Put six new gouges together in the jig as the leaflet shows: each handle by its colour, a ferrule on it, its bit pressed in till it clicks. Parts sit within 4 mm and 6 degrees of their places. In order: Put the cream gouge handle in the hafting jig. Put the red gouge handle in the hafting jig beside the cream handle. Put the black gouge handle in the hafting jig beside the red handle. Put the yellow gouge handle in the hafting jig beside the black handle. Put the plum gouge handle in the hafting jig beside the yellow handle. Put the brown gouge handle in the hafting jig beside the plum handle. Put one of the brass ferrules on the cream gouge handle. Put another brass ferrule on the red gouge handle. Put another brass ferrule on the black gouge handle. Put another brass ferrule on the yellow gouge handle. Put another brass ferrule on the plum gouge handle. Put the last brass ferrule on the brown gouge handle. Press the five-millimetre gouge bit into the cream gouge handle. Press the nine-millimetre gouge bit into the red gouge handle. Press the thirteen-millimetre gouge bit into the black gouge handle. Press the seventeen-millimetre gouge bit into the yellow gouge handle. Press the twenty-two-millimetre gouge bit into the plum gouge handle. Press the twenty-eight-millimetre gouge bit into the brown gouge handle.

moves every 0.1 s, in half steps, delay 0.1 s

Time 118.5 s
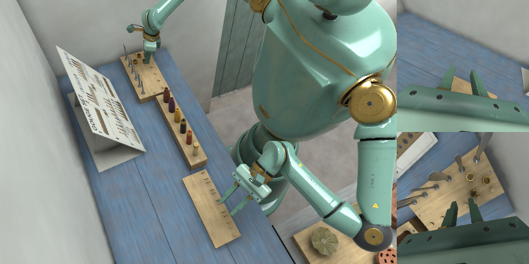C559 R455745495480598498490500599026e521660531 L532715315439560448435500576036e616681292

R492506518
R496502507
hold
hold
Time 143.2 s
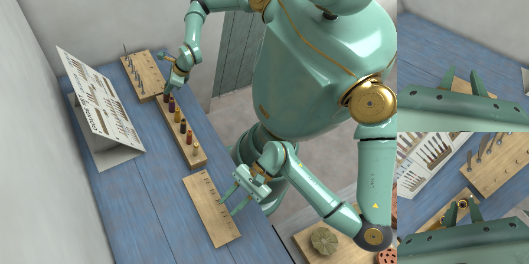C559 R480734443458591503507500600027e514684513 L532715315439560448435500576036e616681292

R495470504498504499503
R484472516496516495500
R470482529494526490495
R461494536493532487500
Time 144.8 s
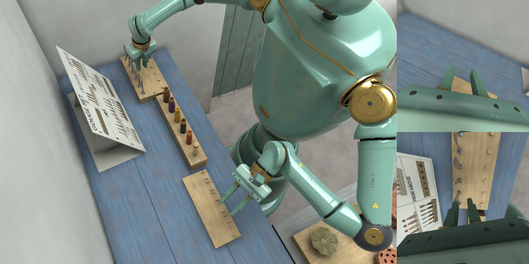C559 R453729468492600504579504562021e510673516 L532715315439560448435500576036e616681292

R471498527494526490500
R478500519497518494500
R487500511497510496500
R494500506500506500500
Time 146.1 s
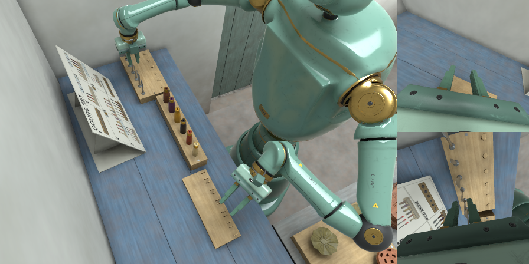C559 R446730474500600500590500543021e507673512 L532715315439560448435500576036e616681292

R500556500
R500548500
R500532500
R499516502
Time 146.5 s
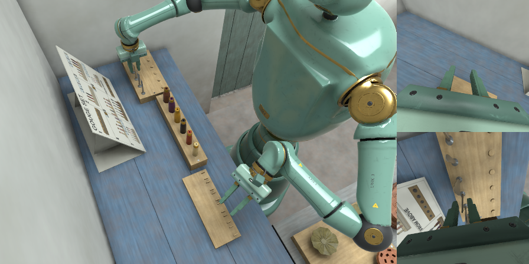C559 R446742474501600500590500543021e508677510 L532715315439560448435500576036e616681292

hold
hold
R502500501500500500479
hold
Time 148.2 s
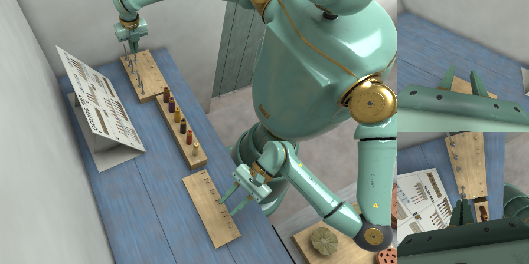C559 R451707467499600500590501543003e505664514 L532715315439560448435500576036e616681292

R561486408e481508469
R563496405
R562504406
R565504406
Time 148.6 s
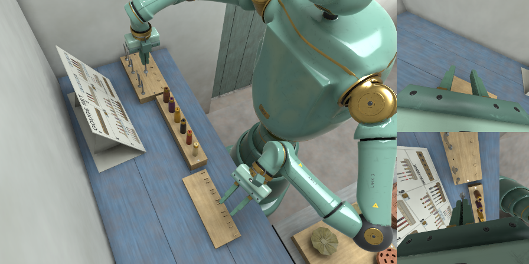C559 R463705448499600500590501543003e502665509 L532715315439560448435500576036e616681292

R565504406
R563504405
R562504406
R562504406e476510424
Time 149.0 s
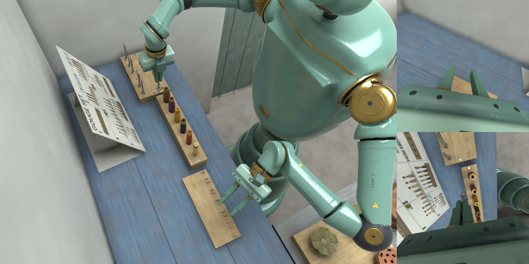C559 R477706428500600500590500543003e496666498 L532715315439560448435500576036e616681292

R564504407e481512420
R564504407e484508415
R561502408e488502411
R562502406e493502407
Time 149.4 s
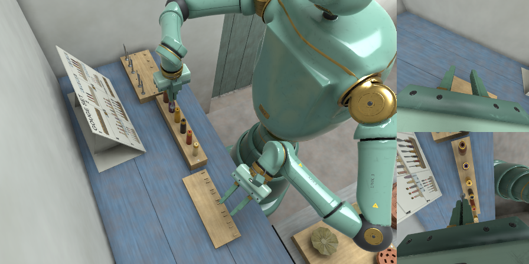C559 R490707408500600500590500543003e492668481 L532715315439560448435500576036e616681292

R561504408e499502405
R562504411e505502406
R555504419e510502414
R548502428e513500425
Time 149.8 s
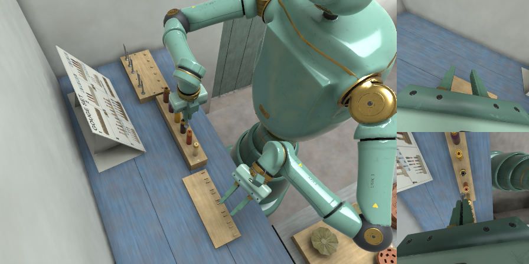C559 R503708388500600500590500543003e491668461 L532715315439560448435500576036e616681292

R535502451e512502447
R521500471
R510500487
hold
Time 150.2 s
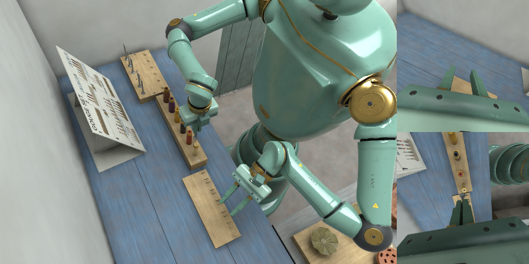C559 R510708379500600500590500543003e494668448 L532715315439560448435500576036e616681292

hold
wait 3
R499500502501500498500
hold
hold
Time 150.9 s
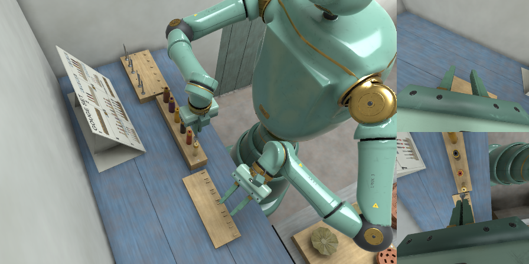C559 R510709379500600500590500543003e494668448 L532715315439560448435500576036e616681292

hold
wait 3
R501506503
R504512505503500499500
R504514505
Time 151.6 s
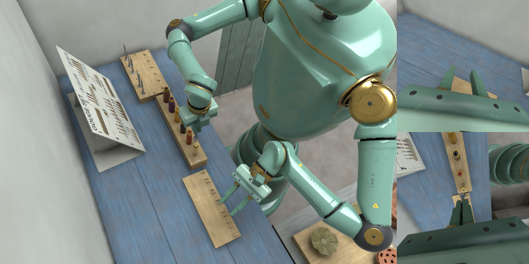C559 R510709379500600500590500543003e494668448 L532715315439560448435500576036e616681292

R503512502
R502512501
R502512501
R500514500
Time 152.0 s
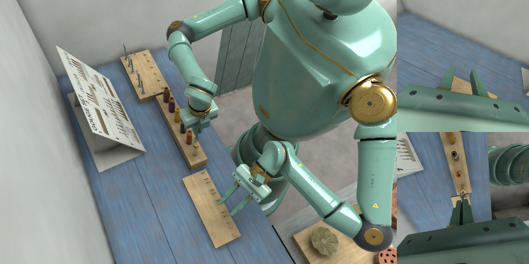C559 R510712380501600501590499543003e494670448 L532715315439560448435500576036e616681292

R500518500
R502522501
R502526501
R500528500
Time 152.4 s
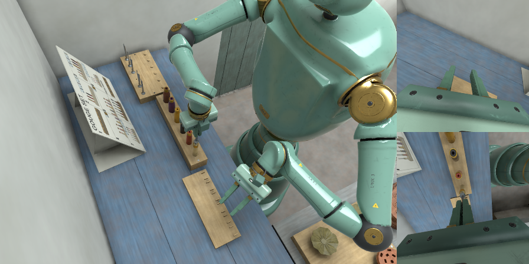C559 R510716380501600501590499543003e495673449 L532715315439560448435500576036e616681292

R499532502e512528502
R499528502e512526502
R499530502
hold
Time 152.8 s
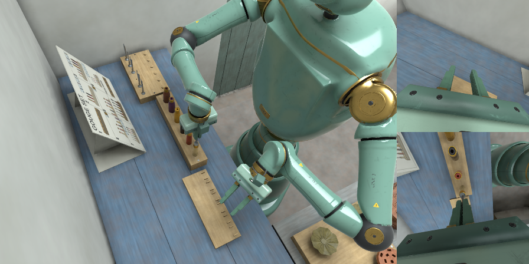C559 R510720380501600501590499543003e497676449 L532714315439560448435500576036e616681292

hold
hold
R499508502503500499500
R499500502
R499494502
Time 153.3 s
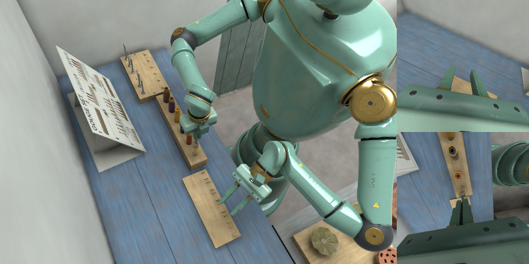C559 R510720379501600501590499543003e497677449 L532715315439560448435500576036e616681292

R501490503
R501490503
hold
hold
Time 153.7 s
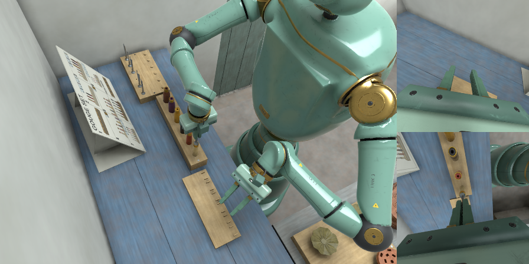C559 R510719380501600501590498543003e497676449 L532714315439560448435500576036e616681292

hold
hold
R500504500
R500508500
hold
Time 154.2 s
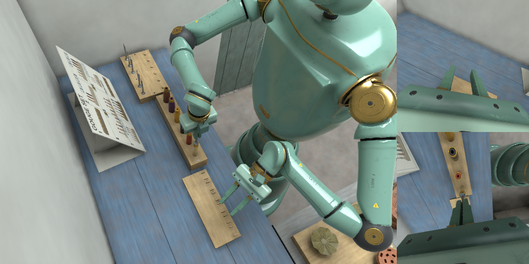C559 R510719380501600501590498543003e497676449 L532714315439560448435500576036e616681292

R499504502500500500517
hold
hold
hold
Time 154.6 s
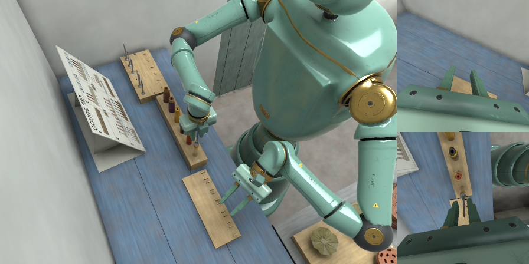C559 R510720380502600501590498543020e497677449 L532715315439560448435500576036e616681292

R499498502
R494496515
R484494532
R468496557502500501500
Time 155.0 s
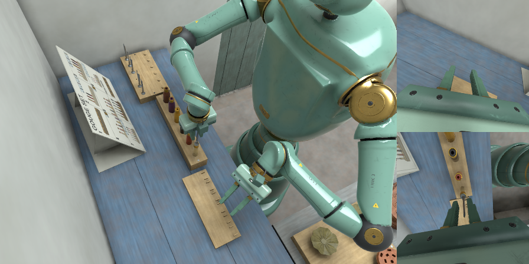C559 R510720381501600501590498543020e496676450 L532715314439560448435500576036e616681292

R453498579e488500578
R444504590503500502500e494504588
R441508596505500503500e498502589
R440510595505500503500e503500589
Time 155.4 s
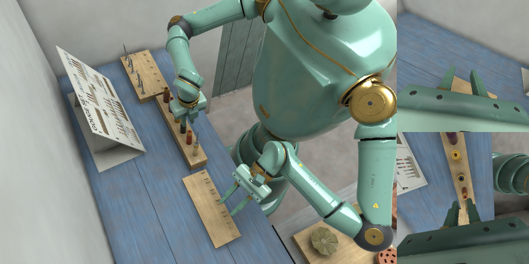C559 R501720396500600502590499543020e494676466 L532715315439560448435500576036e616681292

R440510595505500503500e507498585
R438510594505500503500e512496580
R438510594505500503500e515496575
R438510594505500503500
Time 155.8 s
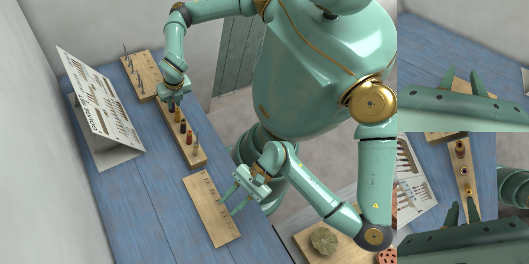C559 R488722416498600506590499543020e496676484 L532715315439560448435500576036e616681292

R440510595505500503500
R440510595505500503500
R438510594505500503500
R439510592505500503500
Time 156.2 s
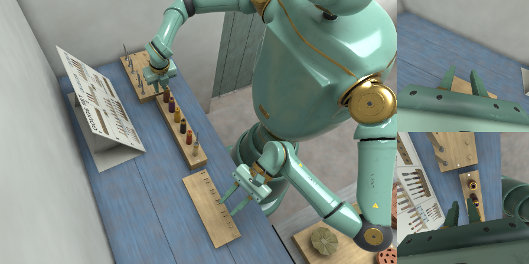C559 R474724436497600509590499543020e500674499 L532714315439560448435500576036e616681291

R438510594505500503500
R438508594505500503500
R441508593504500505500
R441510593504500505500
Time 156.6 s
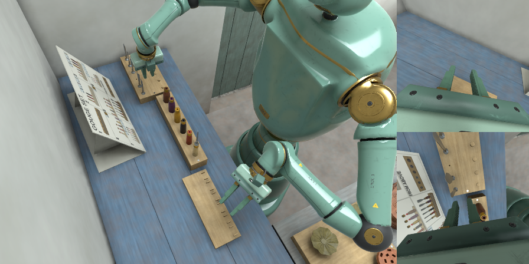C559 R461726456495599512590499544020e504671509 L532715315439560448435500576036e616681291

R439510592505500503500
R439510592505500503500
R439508592506500506500
R446506584
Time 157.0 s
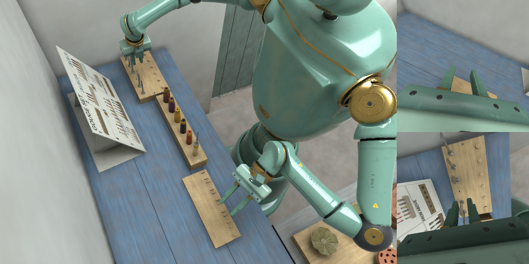C559 R450728473494599515590499544020e507670514 L532715315439560448435500576036e616681292

R455506571504500505500
R467506550
R481504526
R491502511502500501500
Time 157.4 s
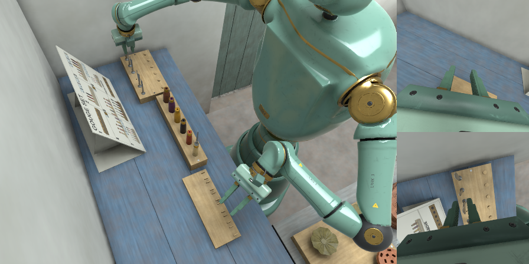C559 R438729491491598518590500544020e507669514 L532715315439560448435500576036e616681292

hold
R500500500
hold
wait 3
R497514501
